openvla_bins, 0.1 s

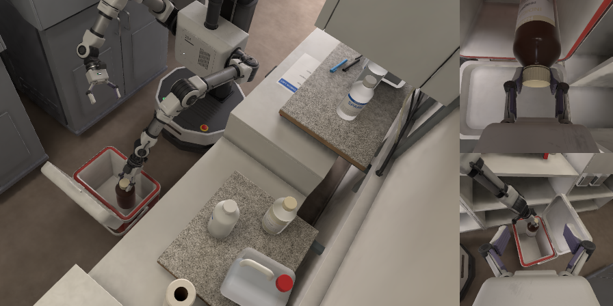R -512 -217 1461, 35 94 3, -72 29 -63, 96. L -491 147 1632, -48 78 41, 79 58 -18, 46. Camera 1917, 20 -52 -83

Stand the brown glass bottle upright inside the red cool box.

128 128 128 128 128 128 255 124 138 144 128 128 128 79
